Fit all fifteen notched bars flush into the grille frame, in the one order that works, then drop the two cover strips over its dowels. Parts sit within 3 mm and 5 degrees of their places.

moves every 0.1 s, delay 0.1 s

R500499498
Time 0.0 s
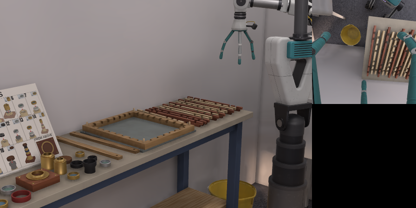C515 R600607872500600500410500457175t500404700i583548700m417548700e688545869

B499503502
B498509506
B496519511
B493530517
B490541523
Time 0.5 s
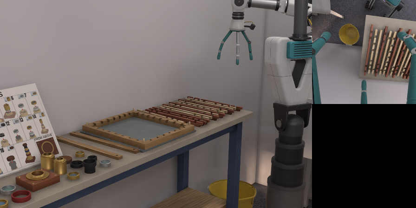C515 R593607868499600499411499454175t500404700i583548700m417548700e679545866

B488549528
R495498496 B486555532
B484560536
B482565539
B482568541
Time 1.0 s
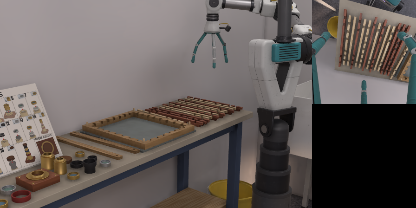C515 R555607840500600500417500444175t500404700i583548700m417548700e641544850

B481570542
B481570542
B481569541
B482567540
B483563538
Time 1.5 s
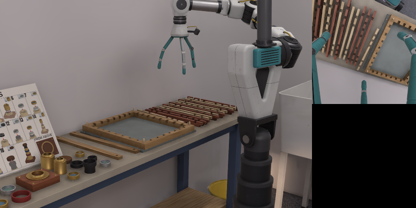C515 R516607802500600500426500433175t500404700i583548700m417548700e601545825

B485557534
B487550530
B489543525
B491534520
B494524515
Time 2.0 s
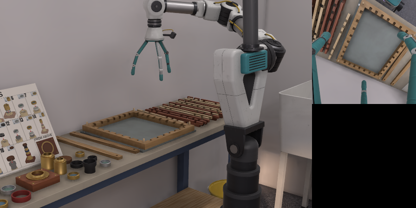C515 R492607772500600500433500426175t500404700i583548700m417548700e575545804

B497514509
hold
hold
hold
hold
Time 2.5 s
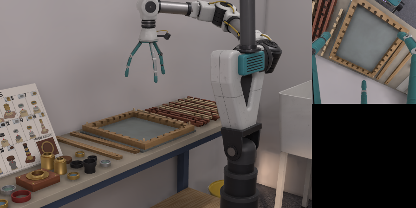C515 R489607768500600500434500425175t500404700i583548700m417548700e572545801

hold
hold
hold
hold
hold
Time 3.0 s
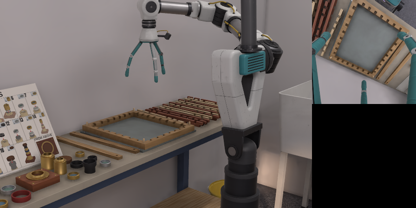C515 R489607768500600500434500425175t500404700i583548700m417548700e571545800

hold
R505499502
R512498508
R524497519
R537496529
R549496539
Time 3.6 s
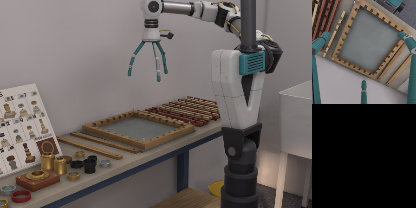C515 R496606774500600500434500425175t500404700i583548700m417548700e577546803

R558495546
R564495551
R565495553
R566495553e571514503
R565495552
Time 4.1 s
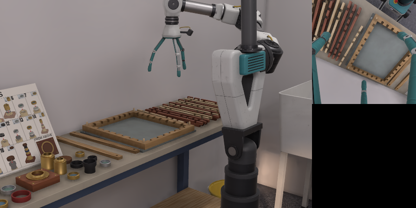C515 R518605793499600499434499424175t500404700i583548700m417548700e604551807

R565494552
R565494552
R565494553
R566494552501499499500
R566494552
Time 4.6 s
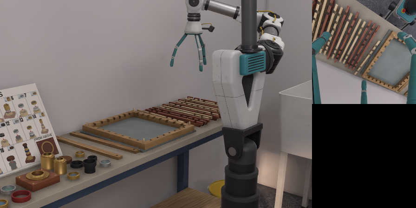C515 R543603814499600499435499424175t500404700i583548700m417548700e627558805

R565495551e546515486
R561495549
R554495543
R542496533
R529497522
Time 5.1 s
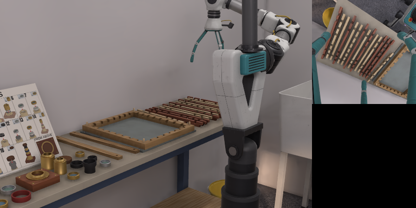C515 R566602833500600499435499424175t500404700i583548700m417548700e642563800

R516497512
hold
hold
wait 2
R500499498
hold
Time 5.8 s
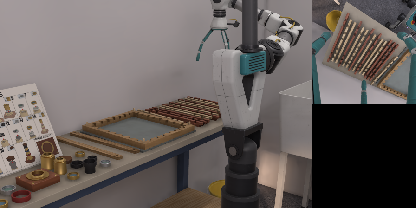C515 R570601836500600500435500424175t500404700i583548700m417548700e643564800

R500499497
R500498496
hold
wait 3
R499500499500497500500t500504500i496498500m504498500
R498503500500493500500t500510500i491495500m509495500
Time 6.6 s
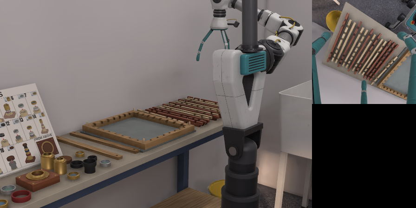C515 R570601836500600500435500424175t500404700i583548700m417548700e644564800

R497508501500485500500t500512500i490494500m510494500
R495513503500477500500t500511500i491495500m509494500
R494518504500469500500t500511500i491495500m509495500
R493522505500464500500t500511500i491495500m510495500
R492524505501461501500t500511500i491495500m510495500
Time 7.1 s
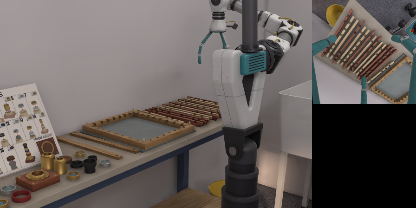C515 R569606837500600500457500410142t500423700i567539700m433539700e643565800

R492524506501459501500t500511500i491494500m509494500
R493524506501458501500t500511500i490494500m509494500
R492524506500458500500t500511500i490494500m510494500
R492525506500458500500t500511500i490495500m510495500e497503501
R492525506500459500500t500511500i490495500m510495500e497503502
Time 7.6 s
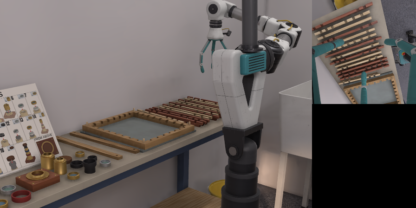C515 R566616840500600500510500401106t500442700i552530700m449529700e642567801

R492525506501459500500t500511500i490494500m510494500e498502501
R493524505501458500500t500512500i490494500m510494500
R492525506501458500500t500512500i490494500m510494500
R492525506500458500500t500512500i490494500m511494500
R492525506500458500500t500512500i489494500m511494500
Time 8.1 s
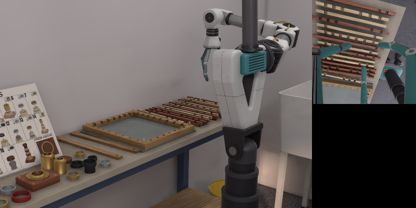C515 R563626843500600500562500421068t500461700i536521700m465520700e640568802

R492524506500458501500t500513500i489494500m511494500
R492524506500458501500t500513500i489494500m511494500
R492524506500459501500t500506500i489494500m511493500
R492524506501459500500t500506500i495497500m505497500
R492525506501459500500i495497500m504498500e493502504
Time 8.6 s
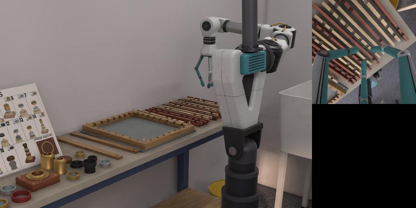C515 R559637846500600499596500471029t500479700i518511700m483510700e637570803

R492525506501458500500t500510497i490494496m510494496
R492524506500458500500t500501500i498499500m502499500
R492524505500458500500
R493524506500458500500
R493525506501458501500m498501500
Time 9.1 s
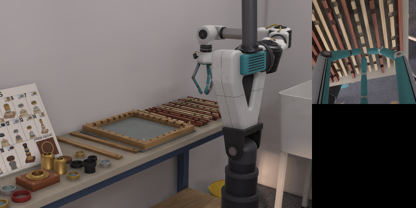C515 R556647849500600500596500527022t500482700i515509700m485509700e634571805

R492524506501459501500
R493523505501462501500
R494520504500466500500
R495515503500473500500
R496510502500481500500
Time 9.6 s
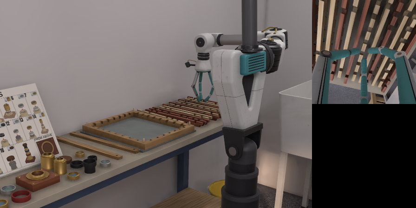C515 R554656851500600500574500567023t500482700i515509700m484509699e630574806

R497505501501489500500
R499502499
hold
R500499498500499500500
hold
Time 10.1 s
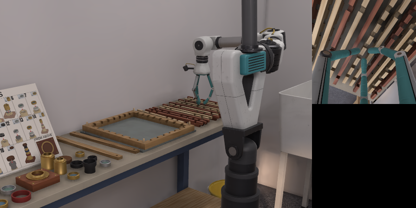C515 R553658852500600500565500576023t500482700i515509700m484509699e629574806

hold
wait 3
R501497499
hold
hold
hold
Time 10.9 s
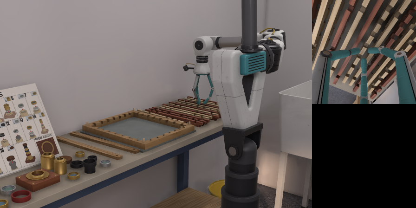C515 R553658852500600500564500577023t500482700i515509700m484509699e629574806

hold
R501504499
R502509499
R503513499
R502513499
R501510499
R500508498
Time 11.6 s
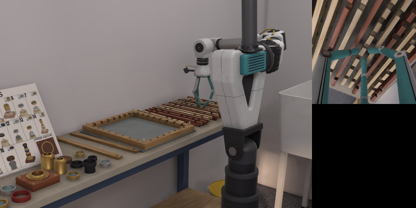C515 R554662852500600500564500577023t500482700i515509700m484509699e629575806

R500505498
R500503498
hold
Rt500499500
R500499499
